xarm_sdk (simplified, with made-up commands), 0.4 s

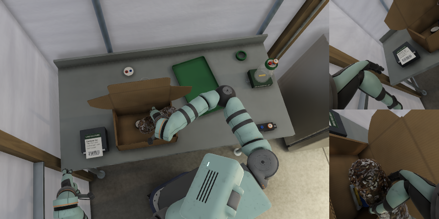R 445 -10 174, -1 -19 -98, 100 -1 -1, 65, tips 13 2 105, 17 79 105, 3 80 105. L 360 414 200, 0 0 -100, -100 0 0, 81, tips 13 10 103, 18 -89 104, 3 -89 105. Base. Camera 135 170 1283, 29 -19 -94, -47 -88 4
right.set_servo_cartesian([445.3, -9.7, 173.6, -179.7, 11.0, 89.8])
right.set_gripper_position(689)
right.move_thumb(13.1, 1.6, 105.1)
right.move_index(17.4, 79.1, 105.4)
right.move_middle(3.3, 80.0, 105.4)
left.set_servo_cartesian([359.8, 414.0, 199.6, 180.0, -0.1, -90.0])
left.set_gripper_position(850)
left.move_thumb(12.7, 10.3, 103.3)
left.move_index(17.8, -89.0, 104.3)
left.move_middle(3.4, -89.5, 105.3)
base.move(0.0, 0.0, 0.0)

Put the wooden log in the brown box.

right.set_servo_cartesian([454.6, 19.7, 160.0, -180.2, 10.1, 83.6])
right.set_gripper_position(536)
right.move_thumb(13.7, 23.2, 104.1)
right.move_index(16.8, 63.5, 105.7)
right.move_middle(3.4, 73.6, 105.3)
left.set_servo_cartesian([359.3, 413.8, 199.7, 180.0, 0.0, -90.0])
base.move(0.1, 0.0, 0.0)
